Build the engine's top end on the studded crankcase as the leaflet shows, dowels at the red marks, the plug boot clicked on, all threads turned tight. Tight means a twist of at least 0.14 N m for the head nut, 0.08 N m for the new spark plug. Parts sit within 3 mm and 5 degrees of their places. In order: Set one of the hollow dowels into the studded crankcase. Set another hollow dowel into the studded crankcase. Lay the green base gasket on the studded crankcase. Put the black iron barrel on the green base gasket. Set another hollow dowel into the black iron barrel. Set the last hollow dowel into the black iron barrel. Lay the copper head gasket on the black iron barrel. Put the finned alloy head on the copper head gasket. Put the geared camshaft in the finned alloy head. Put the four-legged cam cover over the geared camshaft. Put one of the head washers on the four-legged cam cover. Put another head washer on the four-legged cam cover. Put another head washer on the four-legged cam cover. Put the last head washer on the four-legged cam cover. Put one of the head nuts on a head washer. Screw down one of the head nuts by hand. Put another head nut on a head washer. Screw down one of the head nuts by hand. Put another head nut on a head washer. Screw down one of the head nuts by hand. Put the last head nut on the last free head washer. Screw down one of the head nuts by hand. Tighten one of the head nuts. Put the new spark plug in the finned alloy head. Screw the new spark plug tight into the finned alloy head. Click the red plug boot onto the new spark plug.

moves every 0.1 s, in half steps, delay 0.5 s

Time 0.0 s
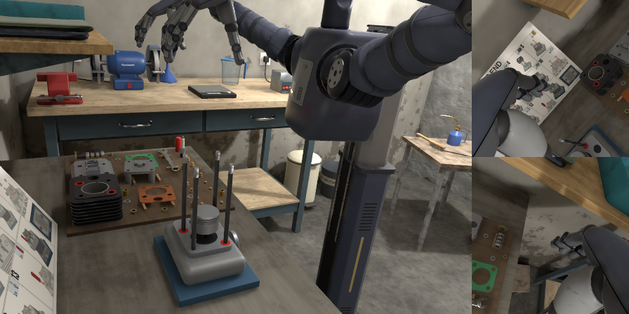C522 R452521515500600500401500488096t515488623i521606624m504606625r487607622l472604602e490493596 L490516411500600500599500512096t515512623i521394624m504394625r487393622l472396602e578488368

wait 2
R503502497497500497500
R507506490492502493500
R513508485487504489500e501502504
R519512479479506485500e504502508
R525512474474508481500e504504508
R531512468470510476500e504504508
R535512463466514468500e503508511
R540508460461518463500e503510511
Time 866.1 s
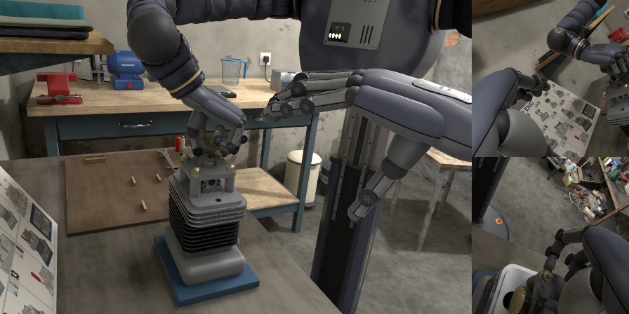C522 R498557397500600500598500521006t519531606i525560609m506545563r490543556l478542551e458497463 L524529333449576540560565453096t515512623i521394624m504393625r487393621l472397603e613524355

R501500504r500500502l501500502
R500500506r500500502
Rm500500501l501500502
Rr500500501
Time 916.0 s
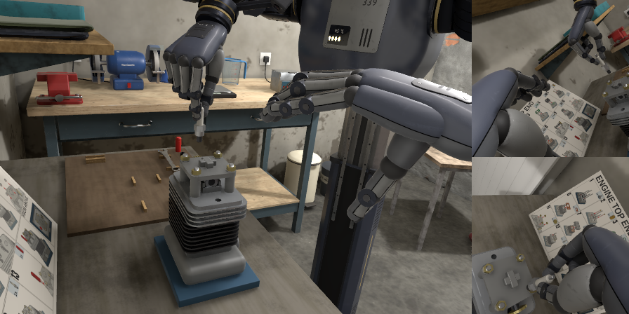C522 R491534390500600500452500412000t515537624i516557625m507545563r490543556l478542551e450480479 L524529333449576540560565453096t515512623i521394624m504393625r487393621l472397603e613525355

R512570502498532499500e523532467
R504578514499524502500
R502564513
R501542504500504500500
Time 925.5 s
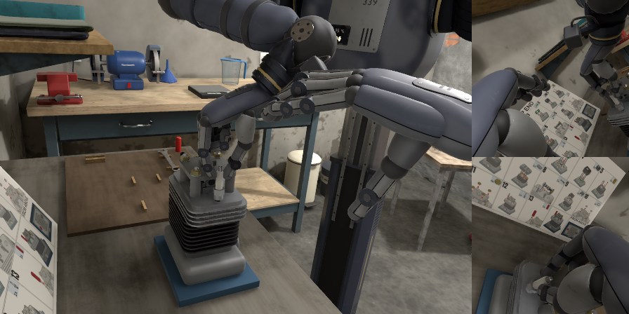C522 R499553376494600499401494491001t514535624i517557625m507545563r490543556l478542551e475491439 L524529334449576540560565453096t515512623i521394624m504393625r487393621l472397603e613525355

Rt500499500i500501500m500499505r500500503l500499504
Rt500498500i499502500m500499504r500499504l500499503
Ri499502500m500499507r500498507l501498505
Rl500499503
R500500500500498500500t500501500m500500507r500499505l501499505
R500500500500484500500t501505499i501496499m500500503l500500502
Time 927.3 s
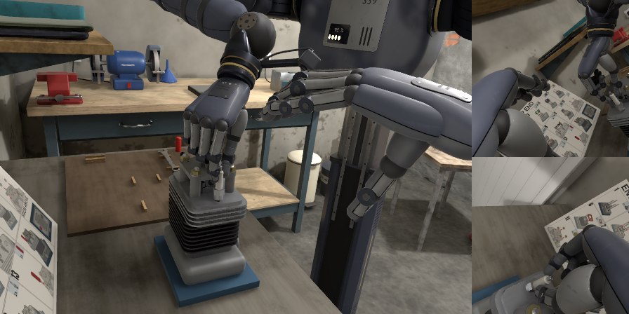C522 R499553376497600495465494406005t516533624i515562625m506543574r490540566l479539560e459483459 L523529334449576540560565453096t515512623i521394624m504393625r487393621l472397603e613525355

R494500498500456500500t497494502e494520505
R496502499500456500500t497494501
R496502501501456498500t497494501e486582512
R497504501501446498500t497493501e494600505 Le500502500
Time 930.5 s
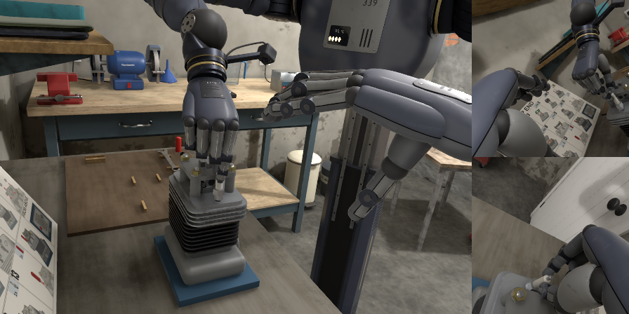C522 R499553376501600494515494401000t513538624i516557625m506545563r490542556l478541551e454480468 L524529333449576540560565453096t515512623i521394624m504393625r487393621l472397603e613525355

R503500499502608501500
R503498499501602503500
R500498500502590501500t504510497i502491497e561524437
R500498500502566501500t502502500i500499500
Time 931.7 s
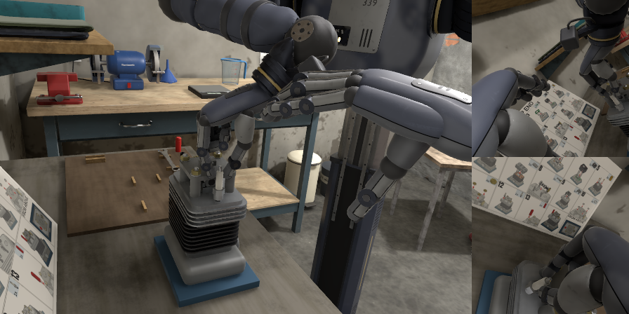C522 R499553376494600499400494493003t512534624i516558625m507545563r490543556l478541551e476492439 L524529334449576540560565453096t515512623i521394624m504393625r487393621l472397603e613525355

R500500500i499502500m500499507r500498506l500498505
Rt501499500m500499504r500498504l500499504
Rt501499500m500499507r500498506l500500502
R500500500500494500500t501502500i500499500m500500506r500499506l501500505
R502500501500478500500t501507499i501494499m500500504r500500504l501500503
R502498501500458500500t500501500i500499500m499500503r500500502l500500503
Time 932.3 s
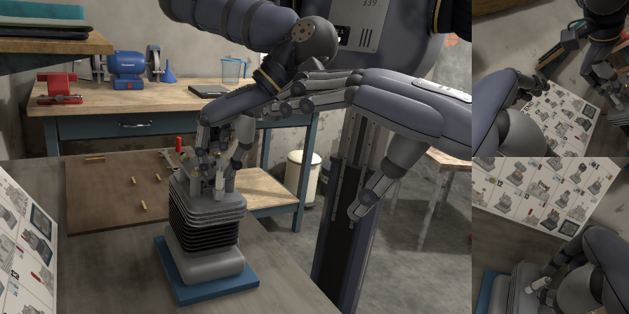C522 R499553377494600499400494493005t513532624i516561625m507545564r490543556l478541551e476492439 L524529334449576540560565453096t515512623i521394624m504393625r487393621l472397603e613525355

R499498502500432500500t500498500r500500501l500500501e456474541
R497500503501412498500m500500501
R499500504501398498500e437472575
R499498502498392499500
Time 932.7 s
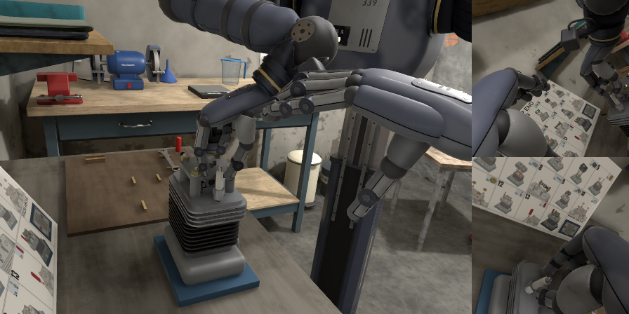C522 R499553376494600499401494492006t515532624i515562625m507543572r490540564l478539556e476492439 L524529333449576540560565453096t515512623i521394624m504393625r487393621l472397603e613525355

R497498501498390499500e443478587
R497500501501396498500
R497500501501414498500t499499501e477474547
R497500501499428497500t498498501e489456528
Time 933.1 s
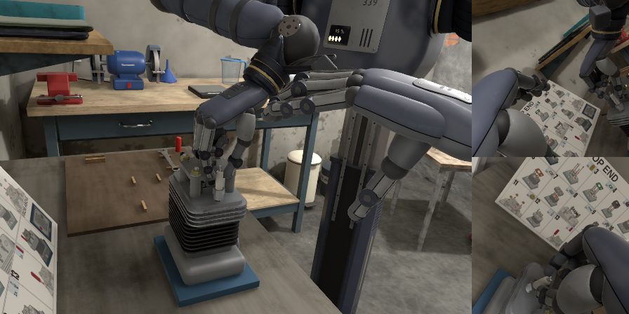C522 R499553376495600497415494447005t515532624i516561625m506543575r490540566l478539559e467488447 L524529333449576540560565453096t515512623i521394624m504393625r487393621l472397603e613525355

R497502501499434497500t498497501
R496502499499442497500t497496501
R494500498498452499500t497495501
R494500498500456500500t497494501e494532505
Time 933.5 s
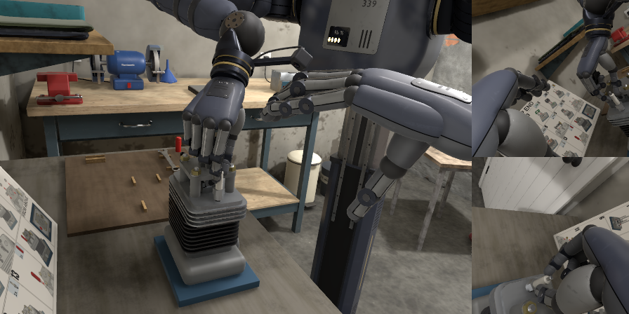C522 R499553377498600495479495402004t517534624i515561625m506543574r490540566l479539559e456483464 L524529334449576540560565453096t515512623i521394624m504393625r487393621l472397603e613526355

R496502499501454498500t497494501e489568509
R497502501501450498500t498494501e491590508 Le499500502
R496502501500438500500t498494501e503604497
R497504501500424500500t499494501e520604477
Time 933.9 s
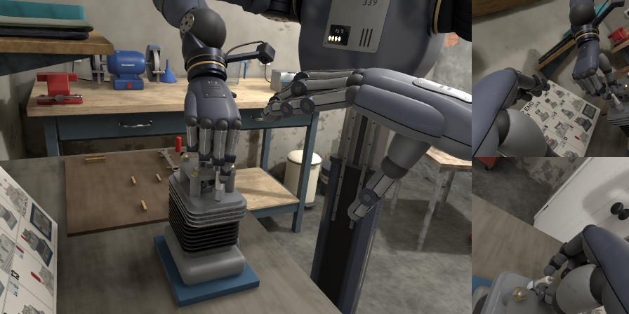C522 R500553377502600495529494404002t516535624i515561625m506543574r490540566l479539559e456474467 L524529334449576540560565453096t515512623i521394624m504393625r487393621l472397603e613525355

R500504500501414498500
R501506498503402499500
R501506496503394499500
R505506497503398499500t499498501
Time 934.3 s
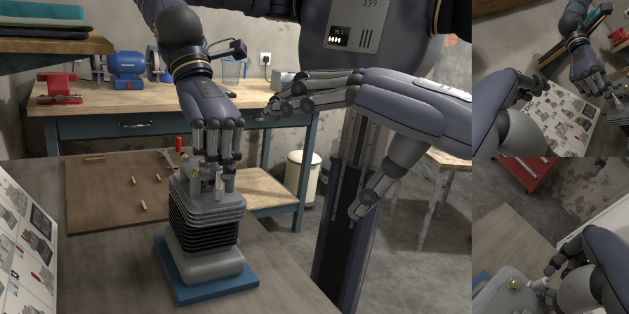C522 R499552376503600495556494417004t515534624i515561625m506543574r490540566l479539559e454486468 L524529333449576540560565453096t515512623i521394624m504393625r487393621l472397603e613525355

R504502499503414499500t500506500i500496500e575482414
R504496501500438500500t501509499
R503496503500470500500t501509499i500496500
R501500503502506501500t501505499
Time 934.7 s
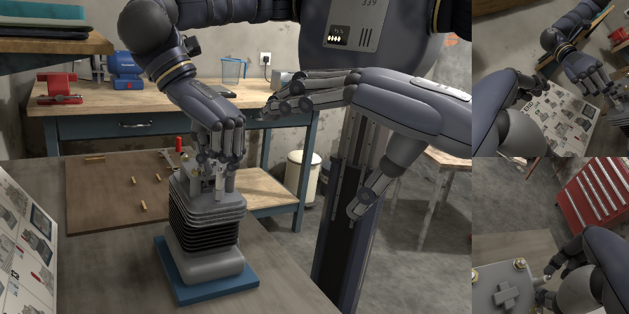C522 R499552376505600498596494472008t515530625i515561625m506543574r490540566l479539559e461501458 L523529334449576540560565453096t515512623i521394624m504393625r487393621l472397603e613525355

R497500501502540501500t501509498i501494498m500500498r500500498l500500499
R496500501500570500500t502514495i502489495m500500497r500500497l501500497e435504566
R497500503500590500500t502516494i502486494m500500497
R496498505500604500500t503516494i503484494m500500497r500500497l501501497
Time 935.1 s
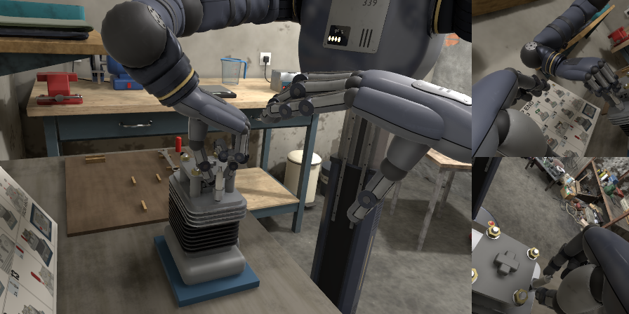C522 R499553376506600501594494534003t514533625i516559625m506543574r490540566l479539559e475499441 L524529333449576540560565453096t515512623i521394624m504393625r487393621l472397603e613525355

R499498504500604500500i503483493m500500497r500500497e437486594
R499498502498596499500m500500497l500500498e453456571
R501498503498586499500m500500497r500500497l500500498e467412544
R501498503499572497500t504515494m500500497l500500498e486394519 Le501498498
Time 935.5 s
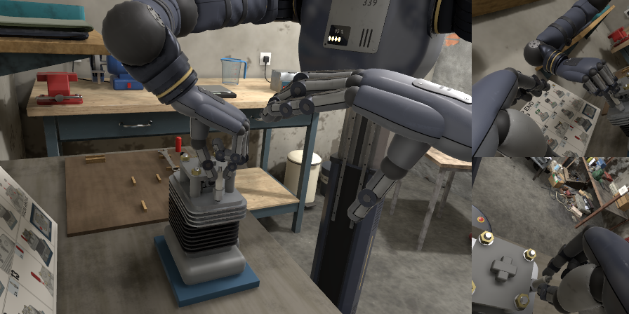C522 R499553376506600501599494509000t514537624i516557625m507543573r490540565l479539558e469500447 L524529333449576540560565453096t515512623i521394624m504393625r487393621l472397603e613525355

R499498502499556497500
R501498503500548500500t505516494m500500497r500501497l500501498
R501498504500546500500e511442493
R501498503500544500500
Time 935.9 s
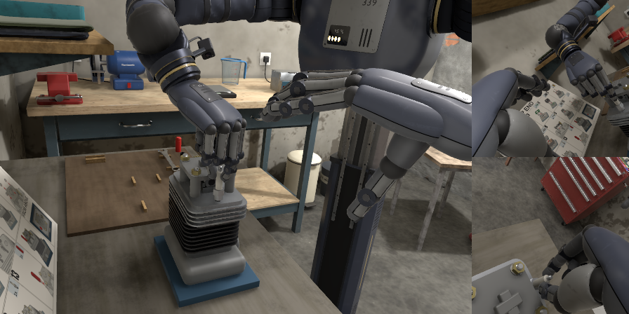C522 R499553376504600497580495440000t513538624i516557625m507544569r490540561l479540555e456496465 L524529334449576540560565453096t515512623i521394624m504393625r487393621l472397603e613525355

R501498503500548500500i503484494m500501498r499501499l500501499
R501498503500556500500
R501498503500562500500
R501498503499568502500r500502499
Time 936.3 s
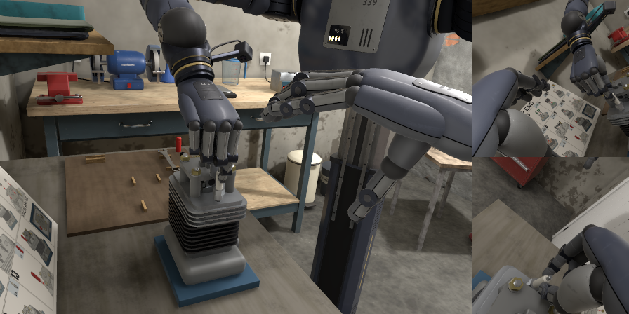C522 R499553376503600495545494411000t513538624i516557625m507544566r490540558l479540553e455477467 L524529333449576540560565453096t515512623i521394624m504393625r487393621l472397603e613525355

R504498501499584502500e523522455
R504498501500602500500
R504498499500610500500e553520418
R503498499501610503500
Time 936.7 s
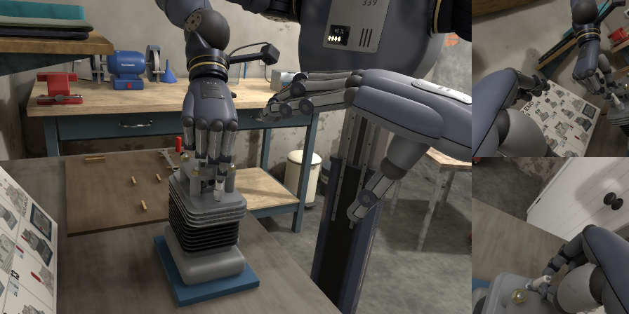C522 R499553376501600495510495401000t513538624i517557625m507545563r490542556l478542551e456474466 L523529333449576540560565453096t515512623i521394624m504393625r487393621l472397603e613525355

R503498499501604503500e566524422
R501498498501592503500t504512496i501489495
R501498498502570501500t501504499i500497499
R500498500502546501500t501500500i500501500
